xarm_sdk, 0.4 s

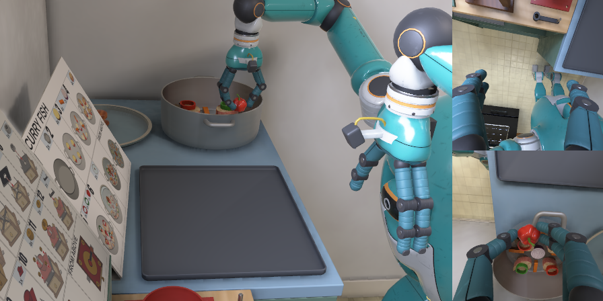R 366 -424 146, -1 0 -100, 100 1 -1, 30, tips 0 -24 145, 12 22 146, -12 25 147. L 376 244 264, 0 0 -100, 0 -100 0, 126, tips 0 75 145, 12 -74 147, -12 -74 147. Base. Camera 776 783 651, -27 -85 -45, -96 26 8
right.set_servo_cartesian([366.3, -424.0, 145.7, -179.2, -0.1, 90.4])
right.set_gripper_position(203)
right.move_thumb(0.0, -24.2, 145.4)
right.move_index(11.5, 21.5, 146.4)
right.move_middle(-11.5, 24.5, 146.7)
left.set_servo_cartesian([376.0, 243.8, 263.9, 179.9, 0.0, 0.1])
left.set_gripper_position(850)
left.move_thumb(0.0, 75.1, 145.4)
left.move_index(11.5, -74.1, 146.5)
left.move_middle(-11.5, -74.1, 146.5)
base.move(0.0, 0.0, 0.0)

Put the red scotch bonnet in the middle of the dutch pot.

right.set_servo_cartesian([389.3, -534.5, 128.0, -179.0, 0.3, 89.8])
right.set_gripper_position(105)
right.move_thumb(0.0, -20.6, 144.6)
right.move_index(11.5, 20.3, 146.2)
right.move_middle(-11.5, 20.7, 145.9)
left.set_servo_cartesian([376.3, 243.7, 263.8, 179.9, 0.0, 0.1])
base.move(0.0, -0.2, 0.0)
